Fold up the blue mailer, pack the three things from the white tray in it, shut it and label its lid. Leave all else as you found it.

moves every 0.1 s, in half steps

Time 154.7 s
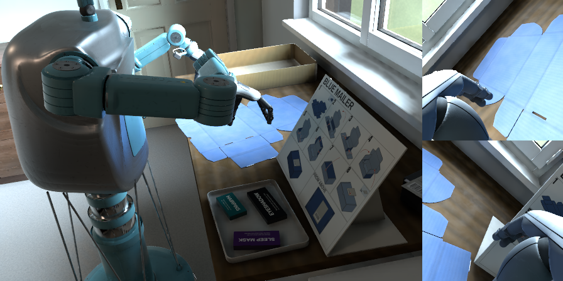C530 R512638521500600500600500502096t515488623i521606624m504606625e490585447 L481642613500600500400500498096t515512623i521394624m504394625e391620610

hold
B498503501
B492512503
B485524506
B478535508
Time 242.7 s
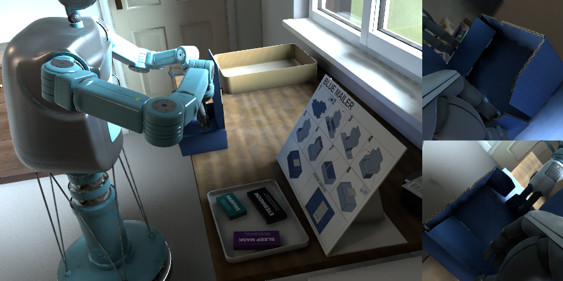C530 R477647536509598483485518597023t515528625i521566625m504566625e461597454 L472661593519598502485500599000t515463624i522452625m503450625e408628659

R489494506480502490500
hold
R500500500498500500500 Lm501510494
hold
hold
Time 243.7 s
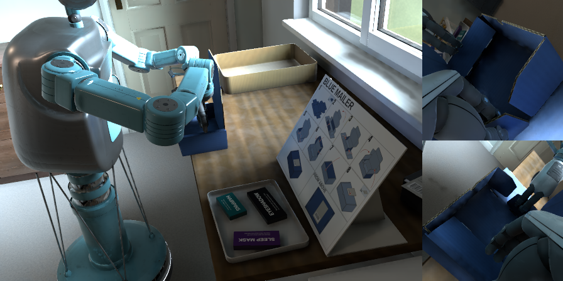C530 R476648537507598484484517597043t515518625i521576626m504576626e460599453 L472661593520598502485501599000t516463624i522452625m505450625e408628659

R513512495526500513500
R510520500525500509500
R506526501524500505500
R503526505522500504500
R503524505520500504500
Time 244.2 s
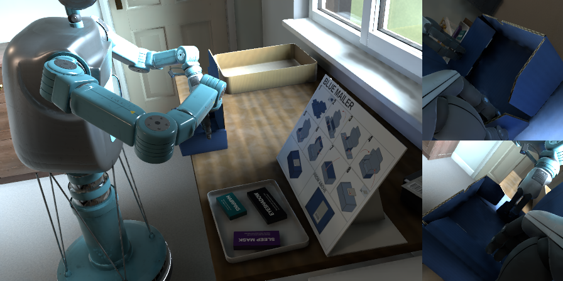C530 R478653537499600506483494598045t515517625i521577626m504577626e454606448 L472661593520598502485500599000t516463624i522452625m505450625e408628659

R501518504514500503500
R502512502510500500500
hold
R500504500
hold
hold
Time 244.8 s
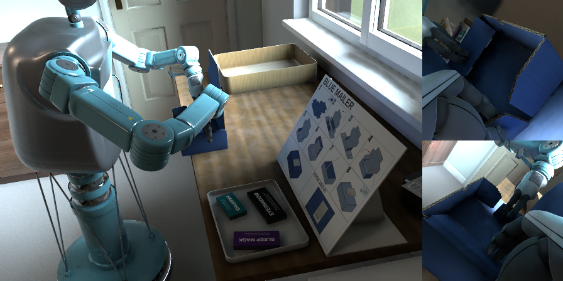C530 R478656538498599514483486598045t515517625i521577626m504577626e452609446 L472661593520598503485500599000t516463624i522452625m505450625e408628659

R500504498t500505500i500496500m500496500
R501510496t500507500i500494500m500494500
R501516496498500502500i500494500m500499500
R500518498496500501500t500506499i500499499
R500518500492500498500t500505499
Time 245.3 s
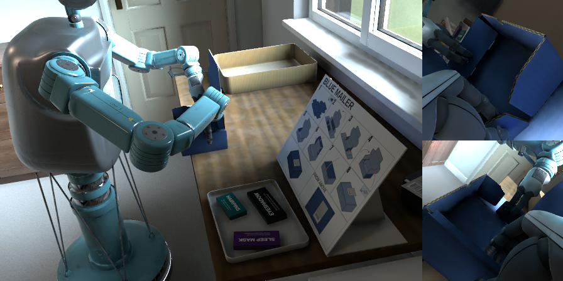C530 R478658538497599512483487598035t515524625i521572626m504575626e452610447 L472661593520598503485500599000t516463624i522452625m505450625e408628659

R500520500490500498500t500504500e509494508
R502518500490500498500t500503500i500501500
R502518498490500498500t500499500m500499499
R501516496490500498500t500504499i500496500m500496499
R501514496490500498500
